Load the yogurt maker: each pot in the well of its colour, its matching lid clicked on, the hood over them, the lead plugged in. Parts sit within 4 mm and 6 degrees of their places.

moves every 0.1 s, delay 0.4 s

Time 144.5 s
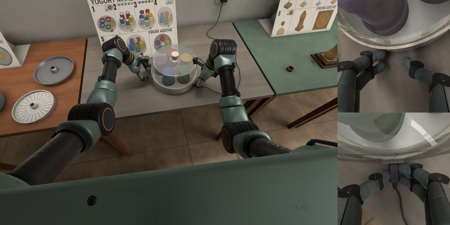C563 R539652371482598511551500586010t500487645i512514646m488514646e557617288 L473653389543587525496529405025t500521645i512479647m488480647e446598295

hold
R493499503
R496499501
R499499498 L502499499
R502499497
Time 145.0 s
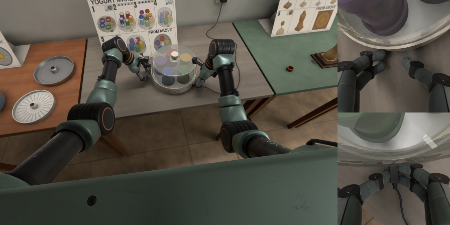C563 R538652371483598511552500586010t500487645i512514646m488514646e556617289 L472653389543587525496529405025t500521645i512479647m488480647e446597295

R502499497 Li500498501
L501499498
Rt500518491i500486494m500486494 Li500499500
Rt500516493i500487495m500487495
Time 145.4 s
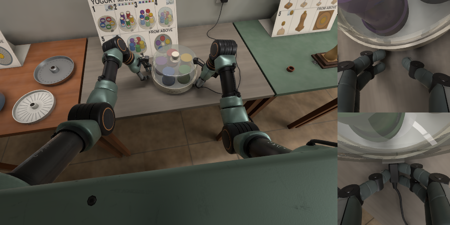C563 R539652370482598512551500586010t500487645i512514646m488514646e558617287 L473653389543587525496529405025t500521645i512479647m488480647e447597295

Rt500513494i500489496m500489496 L500497498t500504500i500496500m500496500
Rt500505498i500496499m500496499 L496491496t500510500i500488499m500490499
R501498498t500499500i500501500m500501500 L490484493t500510500i500487499m500490500
Rt500498500i500502500m500502500 L484474487i500492499m500493500
R501498498t500497500i500503500m500503500 L481466481i500499500
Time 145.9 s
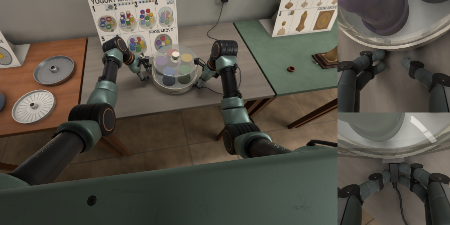C563 R540652370481598512551500586010t500487645i512514646m488514646e559617286 L474653388544587525495529405025t500521645i512479647m488480647e447598294

R501497498t500496500i500504500m500504500 L481463478
R501495498t500487500i500512500m500512500 L482464477
R502489498t500485500i500514500m500514500 L485472482
R504482497501500500500 L490481488
